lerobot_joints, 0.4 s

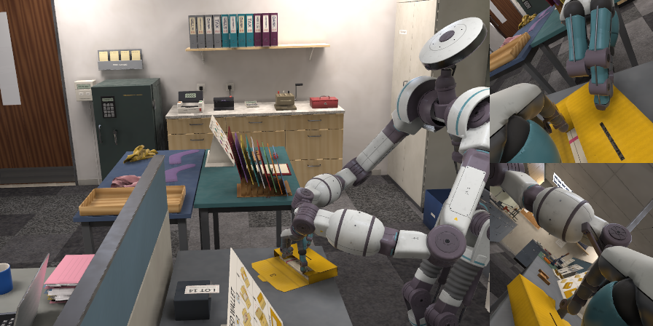R joints 36 35 -41 98 109 -37 -83, 620 15 869, 31 61 -73, 7 75 66, 13, tips 21 36 152, 23 84 155, 9 54 93. L joints 50 28 -39 87 68 -71 -44, 696 73 833, 1 -2 -100, -26 97 -2, 77, tips 23 10 151, 22 -120 155, 9 -54 93. Torso joints 532. Base. Camera 1187 1668 1714, -19 -94 -28, -98 20 -3
{"right_j1.pos": 36.0, "right_j2.pos": 35.1, "right_j3.pos": -41.5, "right_j4.pos": 98.1, "right_j5.pos": 109.1, "right_j6.pos": -36.6, "right_j7.pos": -83.2, "right_grip.pos": 11, "right_thumb_x.pos": 20.5, "right_thumb_y.pos": 35.7, "right_thumb_z.pos": 152.4, "right_index_x.pos": 22.8, "right_index_y.pos": 83.6, "right_index_z.pos": 155.0, "right_middle_x.pos": 8.9, "right_middle_y.pos": 54.1, "right_middle_z.pos": 92.5, "left_j1.pos": 49.9, "left_j2.pos": 27.8, "left_j3.pos": -39.4, "left_j4.pos": 87.4, "left_j5.pos": 67.6, "left_j6.pos": -71.0, "left_j7.pos": -44.4, "left_grip.pos": 65, "left_thumb_x.pos": 23.0, "left_thumb_y.pos": 10.0, "left_thumb_z.pos": 150.9, "left_index_x.pos": 21.8, "left_index_y.pos": -120.4, "left_index_z.pos": 155.1, "left_middle_x.pos": 8.7, "left_middle_y.pos": -54.3, "left_middle_z.pos": 92.8, "t1.pos": 531.8, "forward.pos": 0.0, "left.pos": 0.0, "turn_left.pos": 0.0}

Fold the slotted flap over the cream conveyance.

{"right_j1.pos": 36.1, "right_j2.pos": 34.4, "right_j3.pos": -41.4, "right_j4.pos": 97.2, "right_j5.pos": 109.5, "right_j6.pos": -37.0, "right_j7.pos": -84.0, "right_grip.pos": 25, "right_thumb_x.pos": 21.6, "right_thumb_y.pos": 18.4, "right_thumb_z.pos": 154.3, "right_index_x.pos": 22.7, "right_index_y.pos": 83.7, "right_index_z.pos": 155.1, "right_middle_x.pos": 8.9, "right_middle_y.pos": 54.0, "right_middle_z.pos": 92.5, "left_j1.pos": 49.6, "left_j2.pos": 27.7, "left_j3.pos": -39.5, "left_j4.pos": 86.8, "left_j5.pos": 67.4, "left_j6.pos": -70.6, "left_j7.pos": -44.8, "left_grip.pos": 63, "left_thumb_x.pos": 26.8, "left_thumb_y.pos": 9.3, "left_thumb_z.pos": 151.3, "left_index_x.pos": 22.8, "left_index_y.pos": -116.0, "left_index_z.pos": 156.1, "left_middle_x.pos": 8.7, "left_middle_y.pos": -54.6, "left_middle_z.pos": 92.3, "t1.pos": 530.3, "forward.pos": 0.0, "left.pos": 0.2, "turn_left.pos": 0.0}
